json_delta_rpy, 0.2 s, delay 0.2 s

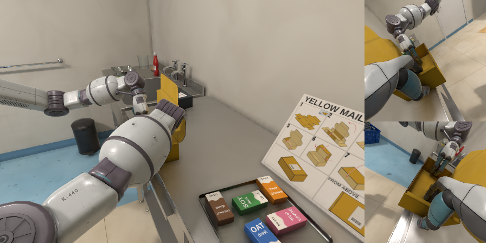R 756 -93 25, 0 -4 -100, 8 100 -4, 62, tips 22 17 153, 30 99 155, 6 99 154. L 753 130 33, 1 -16 -99, 1 99 -16, 4, tips 22 -48 151, 30 -71 153, 6 -72 154. Base. Camera 579 -737 523, 36 81 -46, 91 -41 -2

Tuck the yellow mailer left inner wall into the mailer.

{"right": {"grip": 0.54}, "left": {"position": {"x": 0.5, "y": -0.1, "z": -4.4}, "rotation": {"roll": 4.3, "pitch": 0.1, "yaw": 0.0}, "grip": 0.00}}
